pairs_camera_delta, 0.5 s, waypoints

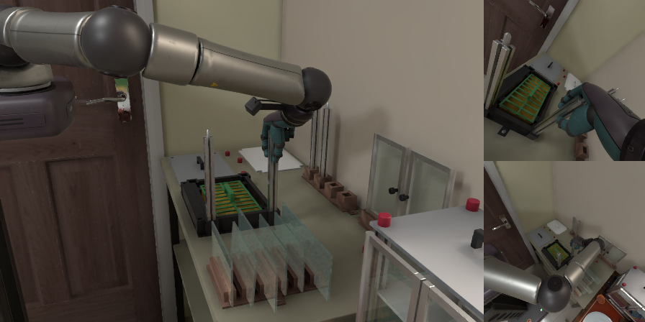R 73 -14 965, -4 85 53, -28 -52 81, 15, tips 14 33 123, 24 63 126, 7 63 126, -10 42 59, -22 41 53. Base. Camera 506, -1 -94 -35

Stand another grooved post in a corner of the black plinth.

position x=-2 y=+14 z=+6 rotation rx=-0.3 ry=-0.3 rz=+0.4 grip=+20 thumb thumb_x=+1 thumb_y=-11 thumb_z=+1 index index_x=-1 index_y=+11 index_z=-1 middle middle_x=+0 middle_y=+9 middle_z=-1 ring ring_x=+0 ring_y=-2 ring_z=+5 little little_x=+1 little_y=-2 little_z=+3 | base forward=+0 left=+0 turn_left=+0.0
